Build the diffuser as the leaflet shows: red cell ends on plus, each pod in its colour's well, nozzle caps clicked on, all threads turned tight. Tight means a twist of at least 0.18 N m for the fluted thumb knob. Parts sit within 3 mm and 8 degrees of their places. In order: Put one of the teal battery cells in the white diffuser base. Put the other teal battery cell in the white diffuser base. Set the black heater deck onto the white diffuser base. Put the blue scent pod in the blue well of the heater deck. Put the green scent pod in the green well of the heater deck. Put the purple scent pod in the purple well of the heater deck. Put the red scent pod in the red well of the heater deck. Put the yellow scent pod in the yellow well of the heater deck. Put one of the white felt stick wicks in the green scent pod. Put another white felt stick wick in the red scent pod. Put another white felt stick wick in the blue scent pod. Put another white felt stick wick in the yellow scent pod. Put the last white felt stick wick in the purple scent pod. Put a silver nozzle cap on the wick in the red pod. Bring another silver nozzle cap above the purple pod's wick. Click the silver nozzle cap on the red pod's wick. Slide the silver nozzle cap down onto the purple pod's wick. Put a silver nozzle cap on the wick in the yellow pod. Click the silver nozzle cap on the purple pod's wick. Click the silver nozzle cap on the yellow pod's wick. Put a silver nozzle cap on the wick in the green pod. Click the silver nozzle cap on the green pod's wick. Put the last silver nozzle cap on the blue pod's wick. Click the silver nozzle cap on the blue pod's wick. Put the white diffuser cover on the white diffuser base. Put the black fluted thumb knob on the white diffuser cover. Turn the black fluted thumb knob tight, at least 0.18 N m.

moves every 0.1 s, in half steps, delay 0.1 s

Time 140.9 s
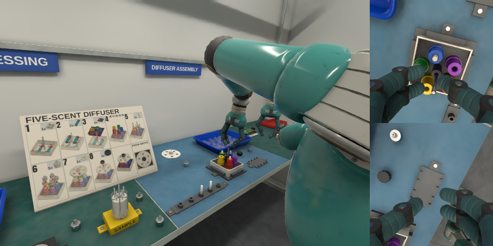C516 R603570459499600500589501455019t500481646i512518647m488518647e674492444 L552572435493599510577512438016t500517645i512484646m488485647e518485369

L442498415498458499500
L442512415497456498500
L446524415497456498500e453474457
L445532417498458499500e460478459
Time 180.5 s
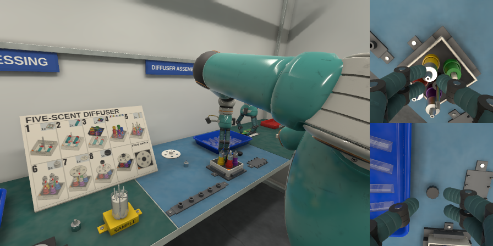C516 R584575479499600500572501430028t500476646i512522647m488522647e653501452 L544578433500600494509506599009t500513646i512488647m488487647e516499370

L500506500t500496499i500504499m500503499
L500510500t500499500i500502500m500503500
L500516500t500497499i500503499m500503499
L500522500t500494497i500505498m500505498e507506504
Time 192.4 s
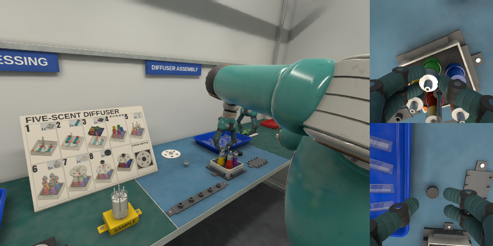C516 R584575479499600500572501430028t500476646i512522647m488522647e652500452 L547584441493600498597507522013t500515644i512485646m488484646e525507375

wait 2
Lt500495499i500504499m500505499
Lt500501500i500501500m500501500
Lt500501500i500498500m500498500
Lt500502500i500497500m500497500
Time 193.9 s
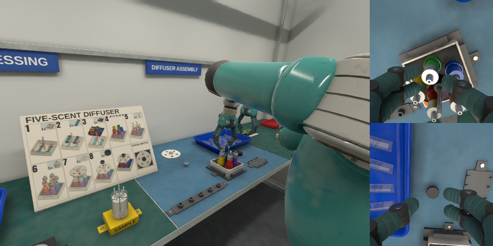C516 R584574479499600500572501430028t500476646i512522647m488522647e652500452 L547578441493600498597507522022t500520646i512481647m488481647e524503374

L502498501t500494500i500506500m500506500
L500502500t500495500i500506500m500506500
L500504500t500495500i500505500m500506500
L500506500t500496499i500503499m500504499
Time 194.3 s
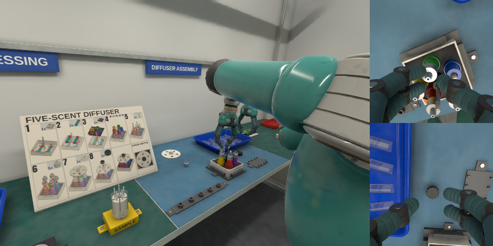C516 R584575479499600500572501430028t500476646i512522647m488522647e652500452 L547578441493600498597507522009t500513646i512487647m488487647e525503375

L500508500t500499500i500501500
L500512500i500501500
L501520498
L501524498
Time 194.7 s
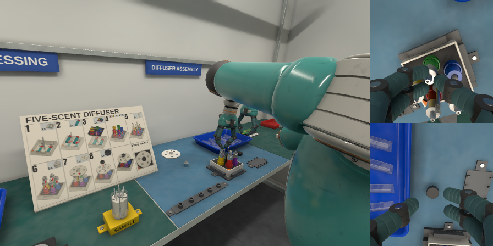C516 R584575479499600500572501430028t500476646i512522647m488522647e652500452 L547580441493600498597507522005t500511645i512489647m488490646e525505375

L501530498m500499501
L503532499t500499500
Lt500499500
L503522499t500497499m500498502
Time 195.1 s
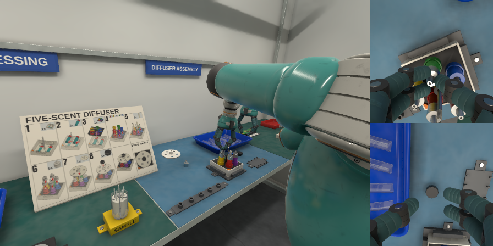C516 R584575478499600500572501430028t500476646i512522647m488522647e652500452 L547581441493600499597508522003t500512646i512492645m488492645e525506375

L503508499t500494497i500501500m500500501
L503502499t500492497i500502500m500502500
L503502499
Li500503499
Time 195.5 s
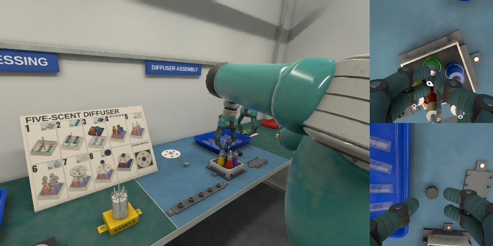C516 R584575479499600500572501430028t500476646i512522647m488522647e652501452 L547581441493600498597507522000t500508644i512492645m488492645e525505375

hold
Lt500498499i500501500m500501500
Lt500499500i500499501m500500501
Lt500506501i500494502m500495501
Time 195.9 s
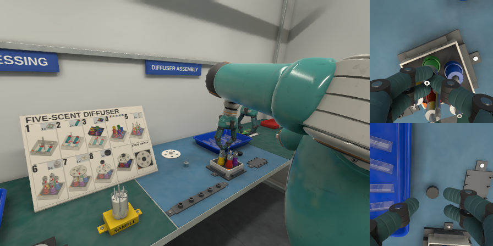C516 R584574479498600500572501430028t500476646i512522647m488522647e652500452 L547581441493600498597507522000t500507644i512493645m488492645e525505375

Lt500512501i500488501m500490501
Lt500514501i500487501m500488501
Li500487501m500488501
Lm500490501
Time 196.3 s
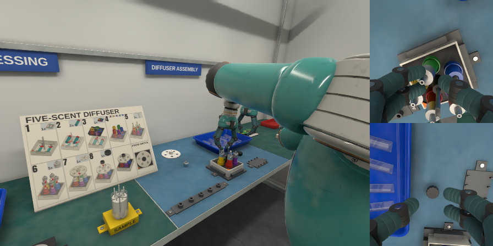C516 R584574479499600500572501430028t500476646i512522647m488522647e652500452 L548581441493600498597507522021t500520645i512482646m488483646e525505375

Li500497500m500492501
Lm500496501
L500490500i500501500m500501500
L500470500m500503500
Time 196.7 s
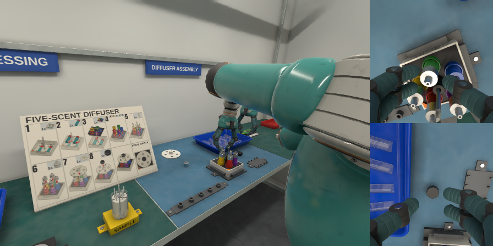C516 R584575479499600500572501430028t500476646i512522647m488522647e652500452 L547581441493600498597507522028t500522645i512478646m488477647e525505375

L487462499500504500500t500502500i500499500m500501500
L462466498500510500500
L437486496500518500500
L416512495500528500500
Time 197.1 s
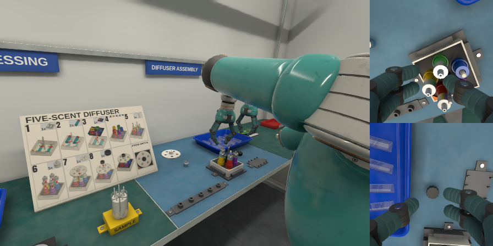C516 R584574479498600500572501430028t500476646i512522647m488522647e652500452 L540574441493600499599507514029t500524645i512478646m488478646e519501372

L408534493500536500500
L408544493500536500500
L412548495500536500500
L416552495501534498500
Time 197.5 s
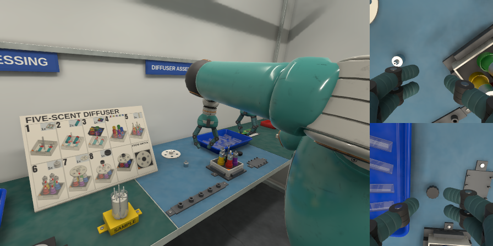C516 R584575479499600500572501430028t500476646i512522647m488522647e652500452 L519582439493600501599507487029t500524645i512478646m488478646e509507368

L423554495501528498500
L437550496502516501500
L462536498502508501500
L485516498
